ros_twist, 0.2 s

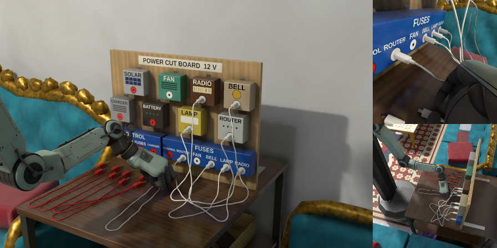R 692 -128 19, 37 2 -93, 12 -99 3, 4, tips 22 40 129, 24 73 131, 8 53 90, -13 49 80. Base. Camera -471 -949 694, 81 50 -31, 52 -85 -1

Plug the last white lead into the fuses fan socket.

twist: {linear: {x: 0.002, y: 0.001, z: -0.070}, angular: {x: 0.00, y: 0.00, z: 0.00}}
gripper: {position: 0.004}
thumb: {thumb_x: 0.000, thumb_y: 0.000, thumb_z: 0.000}
index: {index_x: 0.000, index_y: 0.000, index_z: 0.000}
middle: {middle_x: 0.000, middle_y: 0.000, middle_z: 0.000}
ring: {ring_x: 0.000, ring_y: 0.000, ring_z: 0.000}
cmd_vel: {linear: {x: 0.000, y: 0.000}, angular: {z: 0.00}}
